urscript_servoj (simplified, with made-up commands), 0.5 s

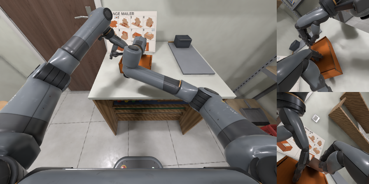R joints 61 24 -56 92 -14 -87 83, 698 -4 949, 67 -11 -74, 70 -25 67, 0, tips 17 39 123, 24 49 125, 6 51 124, -12 43 119. L joints 75 34 -38 60 87 -89 -47, 696 111 895, 4 11 -99, -14 98 10, 96, tips 16 17 120, 29 -109 122, 6 -111 122, -18 -110 119. Torso joints 475. Base. Head 0 50. Camera 125 0 1226, 64 0 -76, 0 -100 0
right: servoj([1.0560, 0.4183, -0.9772, 1.6097, -0.2418, -1.5137, 1.4530])
right: rq_move(255)
right: set_thumb([0.017, 0.039, 0.123])
right: set_index([0.024, 0.049, 0.125])
right: set_middle([0.006, 0.051, 0.124])
right: set_ring([-0.012, 0.043, 0.119])
left: servoj([1.3099, 0.5965, -0.6571, 1.0441, 1.5221, -1.5526, -0.8243])
left: rq_move(0)
left: set_thumb([0.016, 0.017, 0.120])
left: set_index([0.029, -0.109, 0.122])
left: set_middle([0.006, -0.111, 0.122])
left: set_ring([-0.018, -0.110, 0.119])
set_torso([0.475])
set_base([0.000, 0.000, 0.0000])
set_head([-0.0014, 0.8721])

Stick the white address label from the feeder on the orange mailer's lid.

right: servoj([1.0809, 0.4135, -0.9597, 1.5638, -0.2205, -1.4812, 1.4396])
right: set_thumb([0.023, 0.068, 0.110])
right: set_index([0.022, 0.029, 0.115])
right: set_middle([0.006, 0.041, 0.118])
right: set_ring([-0.013, 0.043, 0.119])
left: servoj([1.3213, 0.5789, -0.6798, 1.0113, 1.5098, -1.5631, -0.8317])
left: set_index([0.030, -0.109, 0.122])
left: set_middle([0.006, -0.111, 0.124])
left: set_ring([-0.019, -0.110, 0.119])
set_base([0.000, 0.000, -0.0006])
set_head([-0.0034, 0.8726])
